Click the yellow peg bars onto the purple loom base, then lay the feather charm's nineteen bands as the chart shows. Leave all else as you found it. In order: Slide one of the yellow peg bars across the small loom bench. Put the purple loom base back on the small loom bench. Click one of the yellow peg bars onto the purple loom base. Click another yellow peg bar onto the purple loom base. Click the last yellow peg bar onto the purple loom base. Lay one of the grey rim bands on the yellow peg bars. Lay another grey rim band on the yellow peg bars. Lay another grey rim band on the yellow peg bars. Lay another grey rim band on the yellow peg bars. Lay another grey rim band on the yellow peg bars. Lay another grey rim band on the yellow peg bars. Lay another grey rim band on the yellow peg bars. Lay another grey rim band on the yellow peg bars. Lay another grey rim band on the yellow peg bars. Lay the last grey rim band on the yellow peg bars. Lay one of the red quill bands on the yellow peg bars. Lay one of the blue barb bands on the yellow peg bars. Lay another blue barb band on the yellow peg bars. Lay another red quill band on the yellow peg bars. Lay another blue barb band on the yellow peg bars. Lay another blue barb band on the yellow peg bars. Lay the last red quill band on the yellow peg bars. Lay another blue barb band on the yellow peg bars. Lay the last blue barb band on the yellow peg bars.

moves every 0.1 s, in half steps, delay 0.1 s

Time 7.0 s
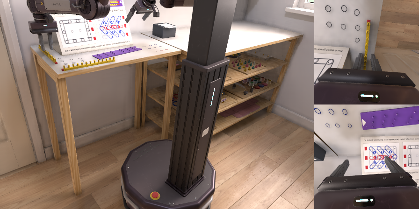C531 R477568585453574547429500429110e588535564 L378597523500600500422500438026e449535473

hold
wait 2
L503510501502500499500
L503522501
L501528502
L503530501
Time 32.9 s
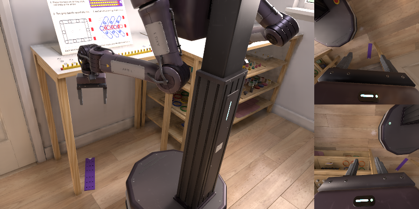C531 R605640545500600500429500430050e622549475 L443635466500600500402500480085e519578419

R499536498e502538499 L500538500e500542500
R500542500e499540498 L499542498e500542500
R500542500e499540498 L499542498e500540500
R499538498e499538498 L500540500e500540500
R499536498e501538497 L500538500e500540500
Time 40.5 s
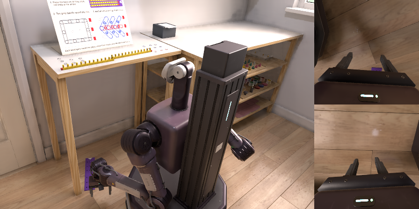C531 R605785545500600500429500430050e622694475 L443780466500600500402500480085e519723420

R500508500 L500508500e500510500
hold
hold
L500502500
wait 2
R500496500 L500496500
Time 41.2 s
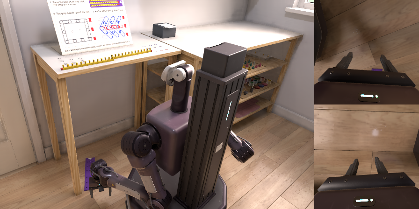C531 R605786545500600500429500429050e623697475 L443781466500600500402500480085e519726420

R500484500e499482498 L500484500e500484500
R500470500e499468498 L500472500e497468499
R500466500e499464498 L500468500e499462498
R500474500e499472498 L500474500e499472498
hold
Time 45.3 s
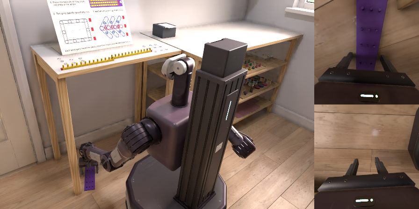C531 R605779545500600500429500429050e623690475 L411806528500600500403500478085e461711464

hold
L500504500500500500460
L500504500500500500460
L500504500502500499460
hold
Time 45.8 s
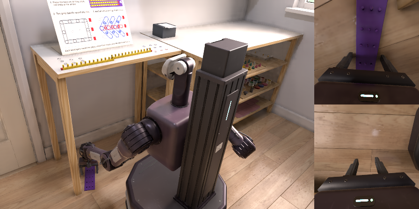C531 R605779545500600500429500429050e623690475 L410806528500600500403500477085e461711464

hold
L504504500500500500460
L501504497500500500490
L501504497500500500490
L501504497500500500490
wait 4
L501498497
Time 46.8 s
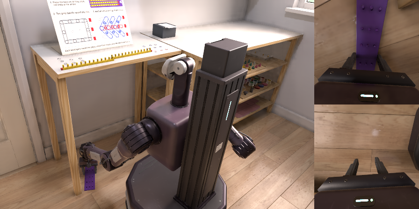C531 R605779545500600500429500429050e623690475 L411806528500600500403500478063e461711465

L501492497
L500482500
L498474501
L500472500
L500474500
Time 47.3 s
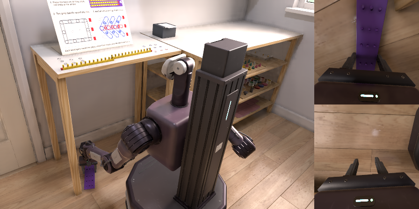C531 R605779545500600500429500429050e623690475 L411801528500600500403500478063e463713462

L500480500
L500488500
hold
L500496500
hold
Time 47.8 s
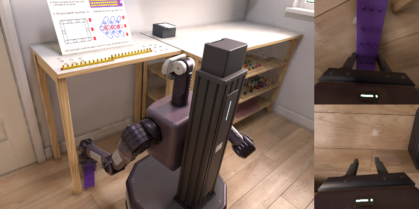C531 R605779545500600500429500430050e623690475 L411799528500600500403500478063e464714461

hold
hold
R500496500 L500496500
R500490500e499492498 L500490500e500492500
R500482500e499482498 L500482500e498482501
R500474500e500472500 L500474500e499472503
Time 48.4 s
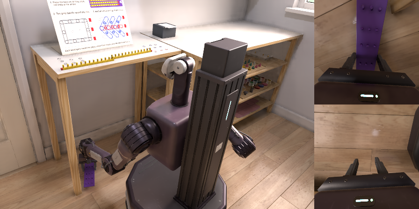C531 R605777545500600500429500430050e623688475 L411797528500600500403500478063e464712461

R500468500e500466500 L500466500e499466503
R500460500e500460500 L500458500e500462500
R499452498e502456499 L500450500e501460497
R500448500e502454499 L500448500e501460497
R500452500e502456499 L500450500e502460499
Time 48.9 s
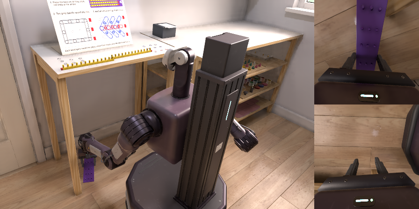C531 R605765545500600500429500430050e623677475 L411785528500600500403500478063e464702461

R500458500e500458500 L502456499e500460500
R500456500e500458500 L502456499e500460500
R500458500e500458500 L500458500e498458501
R500458500e500458500 L500460500e499458503
R499458498e499458498 L500458500e500458500
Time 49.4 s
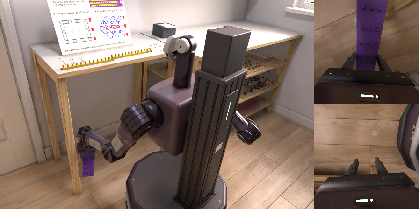C531 R605754545500600500429500430050e623665475 L411773528500600500403500478063e464691461

R500460500e499458498 L500458500e500458500
R502458499e500458500 L499456498e500458500
R500454500e500458500 L500454500e500458500
R500458500e500458500 L500456500e498458501
R500458500e500458500 L500458500e498458501
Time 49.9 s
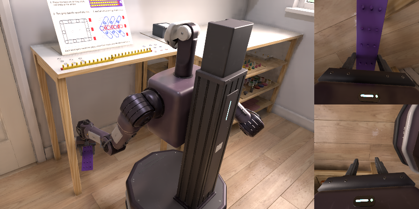C531 R605742545500600500429500430050e623654475 L411761528500600500403500478063e464679461

R499460498e500458500 L500458500e498458501
R499458498e500458500 L500458500e500458500
R502456499e500458500 L499456498e500460500
R502456499e500458500 L502456499e500460500
R500458500e500458500 L502458499e500458500
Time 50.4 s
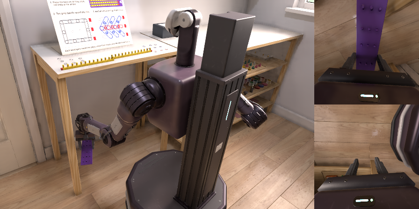C531 R605730545500600500429500429050e623642475 L411750528500600500403500478063e464668460

R500460500e500458500 L500458500e498456501
R500458500e500458500 L500456500e498458501
R499458498e499460498 L500456500e500458500
R499458498e499458498 L499458498e500458500
R500458500e500458500 L500456500e500458500
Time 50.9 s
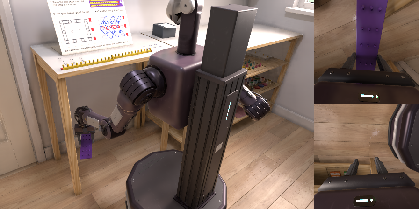C531 R604719545500600500429500430050e623631475 L411738528500600500403500478063e464656461

R502458499e500460500 L500458500e498458501
R502462499e500460500 L502462499e498458501
R500468500e497462499 L499468498e498456504
R500478500e497470499 L499476498e498464504
R499486498e499484498 L500484500e498480501
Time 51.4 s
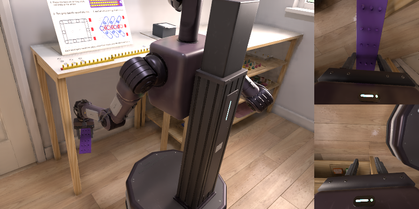C531 R605710545500600500429500429050e623620475 L410729528500600500403500477063e464645461

hold
hold
hold
hold
L503496498
L516496492500504500500
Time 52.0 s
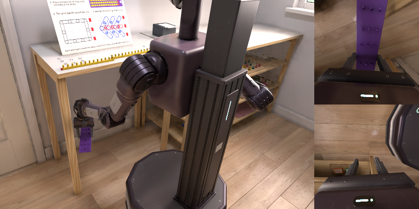C531 R604709545500600500429500430050e623620475 L411729528500600500403500478063e464644461

L531496486500508500500
L551494476500512500500
L567492471500514500500
L572494468500516500500
L572494468500518500500
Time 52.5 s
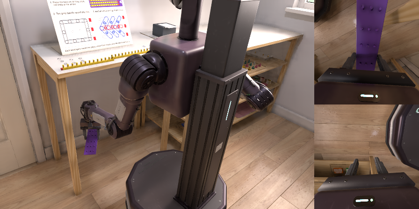C531 R605709545500600500429500430050e623620475 L425727521500600500401500489063e475652449

L568492465499518498500
L561492462499518498500
L551490457500522500500
L542486450500526500500
L530484442499528498500
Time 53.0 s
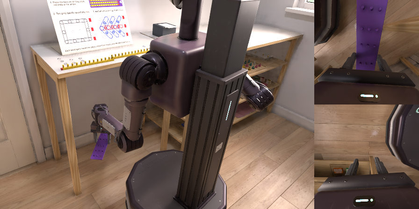C531 R605709545500600500429500429050e623620475 L441725510499600500400499510063e486655434

L519482436499532498500
L513480433500534500500
L511478430500534500500
L510480428500534500500
L509480431500534500500
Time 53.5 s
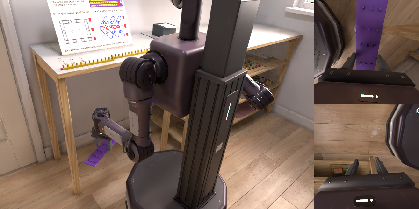C531 R605709545500600500429500429050e623620475 L445719491500600500409500541063e498655422

L509480431499534498500
L510480433499534498500
L509482438498532501500
L507484446498526501500
L504488465500518500500
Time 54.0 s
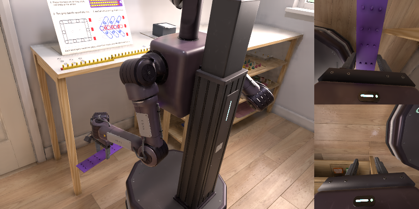C531 R605709545500600500429500429050e623620475 L447714474500600500425500567063e510652417

L502492480500510500500
L501498490
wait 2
L500498500
hold
R500496500 L500496500
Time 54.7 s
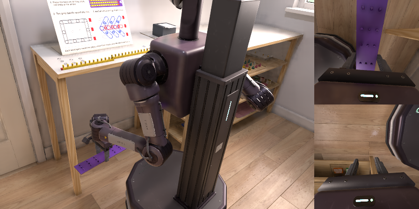C531 R605709545500600500429500429050e623620475 L447714471500600500428500570063e512651417

R500490500e499490498 L500490500e502490503
R502482499e499480498 L500482500e501482502
R501478497e499474498 L500476500e500476500
R500472500e499470498 L500472500e500472500
R500466500e499464498 L500466500e500464500
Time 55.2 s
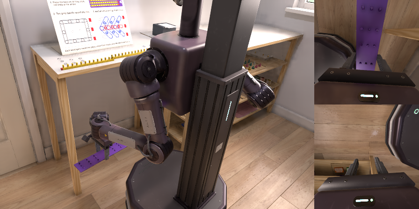C531 R605705545500600500429500429050e623615475 L447709471500600500428500570063e513646418

R500458500e500460500 L500460500e501460502
R500454500e502458499 L499454498e506460506
R500448500e503456501 L499448498e510460513
R499452498e502456499 L502452499e508460509
R499460498e499460498 L500460500e501460502
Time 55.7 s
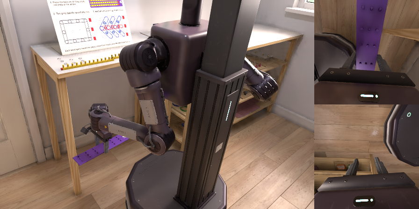C531 R605692545500600500429500429050e623603475 L447697471500600500428500570063e514635420

R500462500e499460498 L499462498e499460498
R500458500e500458500 L500458500e501460502
R500460500e500460500 L500460500e500460500
R500460500e499460498 L500460500e500460500
R499458498e499458498 L499458498e501458502
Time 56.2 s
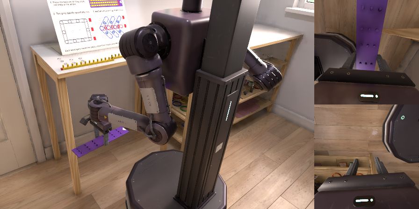C531 R605682545500600500429500429050e623592475 L447686471500600500428500570063e514624419

R499456498e499456498 L499456498e502458503
R500460500e500458500 L500460500e500458500
R500458500e500458500 L500460500e502458499
R500458500e499458498 L502460499e503460501
R500460500e499460498 L502460499e501460502
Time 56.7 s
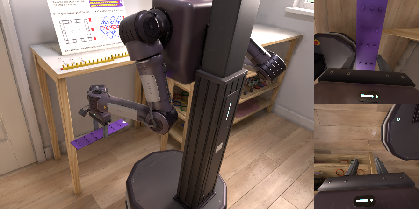C531 R605670545500600500429500429050e623581475 L447674471500600500428500570063e514613419

R500462500e499460498 L499460498500502500500e500460500
R499458498e500458500 L497458499e502458503
R499458498e499458498 L500458500e501458502
R500460500e499458498 L500460500e499458498
R500456500e500458500 L499458498e503458501
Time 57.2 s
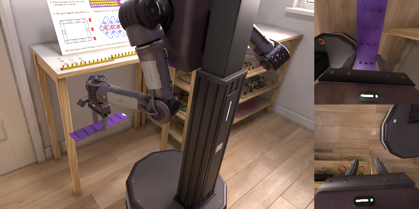C531 R605659545500600500429500430050e623570475 L447663471500600500429500570063e514601419

R500456500e502458499 L501458497e504458502
R500460500e499458498 L502458499e500460500
R499458498e499458498 L500458500e500458500
R499458498e499458498 L498458501e500458500
R502458499e502456499 L500458500e501458502
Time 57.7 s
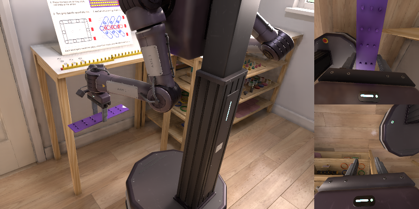C531 R605647545500600500429500429050e623558475 L447652471500600500429500570063e514590420

R500460500e500458500 L499460498e500460500
R500458500e499460498 L499458498e501460502
R499458498e499458498 L500458500e503460501
R499460498e499458498 L500460500e501460497
R500460500e499460498 L501462497e499460498
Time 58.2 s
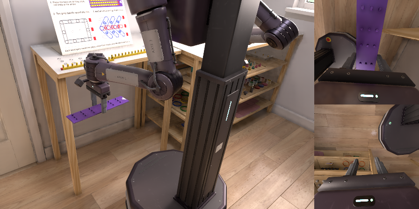C531 R605636545500600500429500430050e623547475 L447640471500600500429500570063e514578419

R500458500e500460500 L501458497e501460502
R499460498e499458498 L500458500e501460502
R499460498e499458498 L500460500e501460502
R502460499e499458498 L499460498e500460500
R500458500e500458500 L499458498e501458502
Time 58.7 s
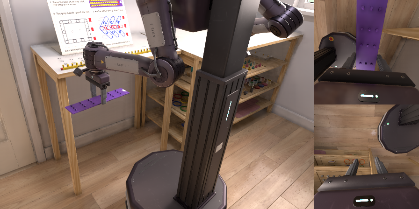C531 R605625545500600500429500430050e623536475 L447629471500600500429500570063e514567419

R499456498e500458500 L500456500e501458502
R499458498e499458498 L500458500e500458500
R500460500e499458498 L500462500e498458497
R500464500e499460498 L499466498e496458493
R499470498e497462499 L501470497e494462490
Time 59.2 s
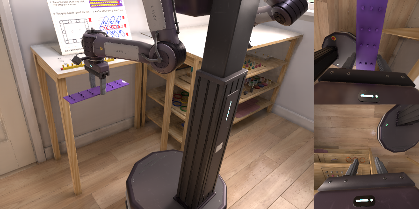C531 R605614545500600500429500429050e623524475 L447618471500600500429500570063e513556419

R501478497e499472498 L502476499e497470495
R502484499e499482498 L500482500e500482500
R500488500 Le502492503
L499494498
hold
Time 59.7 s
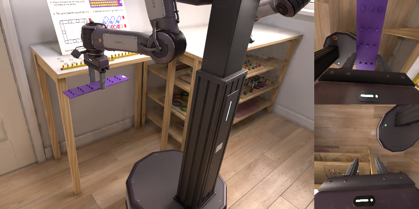C531 R605609545500600500429500430050e623520475 L447614471500600500429500570063e512551418

L500498500
hold
hold
hold
Le506496494
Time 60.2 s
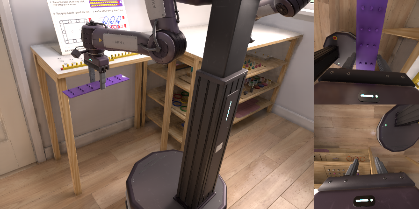C531 R605609545500600500429500429050e623520475 L447614471500600500429500570063e512551418

hold
Le508494486
hold
Le508494486
hold
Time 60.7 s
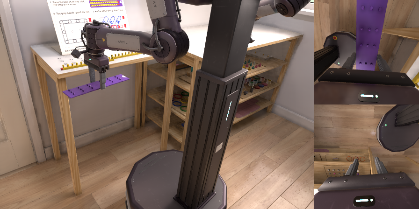C531 R605609545500600500429500429050e623520475 L447614471500600500429500570063e514550415

R498494501 L500494500e505494490
R493478504 L497480499
R487458510 L495462503
R482436516e530488529 L491438508
R473426521503498501464e552462550 L491428512
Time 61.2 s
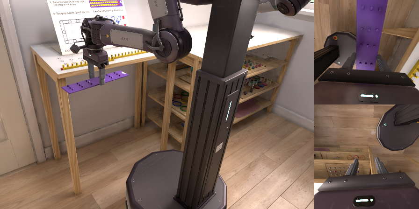C531 R602600547500600500429500430050e626519479 L446605472500600500429500570063e516550417

R457434526503496505500e558454560 L496432521
R440448528506496510500e538472554 L502446534
R421464532509496515500e525486548 L510464550
R404478536513494518500e514502545 L517480562
R399484539515492521500 L523494575
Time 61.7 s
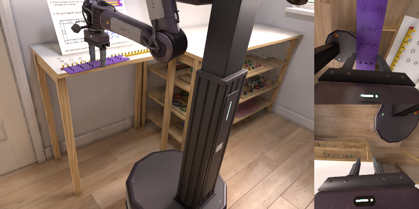C531 R584588556490599508432499427023e636512494 L448593484499600499429500570063e511552422

R397486538516492523500 L527500582
R395488539517492520500 L528502584
R397486538517492520500e470558523 L528502584
R397486538516492523500e464558518 L528502584
R396486536516492523500e464552518 L531502584
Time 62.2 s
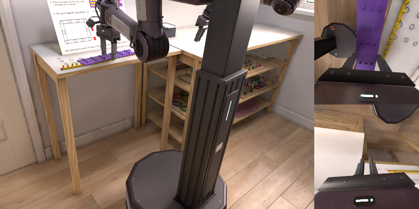C531 R555585568470593521438497421014e630526501 L456594507499600499429500570063e499555431

R397486535517492520500 L531500584
R397484535517492520500 L529500581
R397484535516492523500e464536525 L525500574
R400486536516492523500e468530529 L522500562
R403486534517494520500e466530528 L515500540
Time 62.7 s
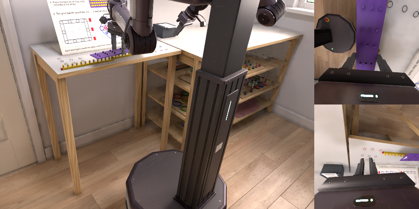C531 R527582579450581531445498416014e620537509 L463594529500600499429500570063e491555445

R410486530516494518500e460532522 L508500521
R425486523512494516500 L504498507
R443490519510496513500
R462494511507498507500
R480496505503498505500
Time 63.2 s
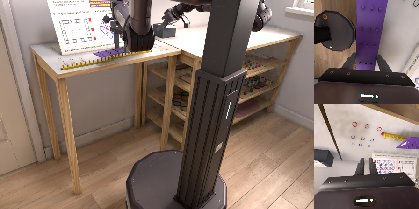C531 R508579585440571537449501414014e612544514 L465595532500600500429500570063e491554447

hold
R499498498
hold
hold
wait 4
B502499500
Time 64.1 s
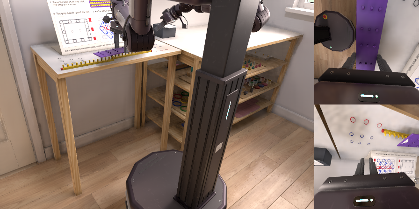C531 R507579586438570536449500414014e611544514 L465595532500600499429500570063e491554447

B510495500
B522488499
R498502504500500500500 L498500504 B533482499
B540480499
B539480499
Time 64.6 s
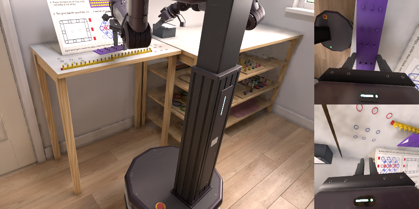C531 R503579600439570537449500414014e607544528 L460594546500600500429500570063e486554462

B532483500
B519490500
hold
hold
hold
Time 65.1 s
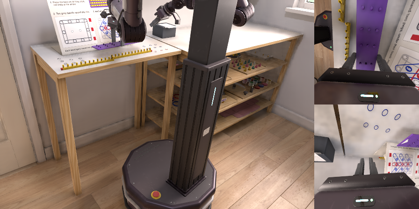C531 R500578610438570537449501414014e604543537 L457594556500600500429500571063e483554471

hold
hold
hold
hold
hold
